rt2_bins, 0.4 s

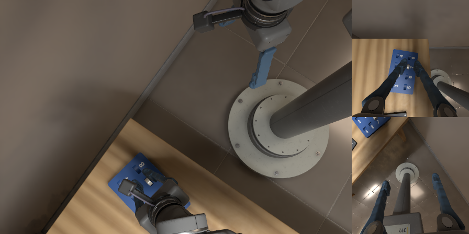R 391 -141 304, 0 0 -100, 0 -100 0, 124. L 679 7 129, 19 -46 -87, -93 -37 0, 20. Camera 604 33 890, -7 -17 -98, -92 40 0

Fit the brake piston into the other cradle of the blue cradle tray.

0 128 128 128 128 128 128 0 128 128 129 128 128 128 214
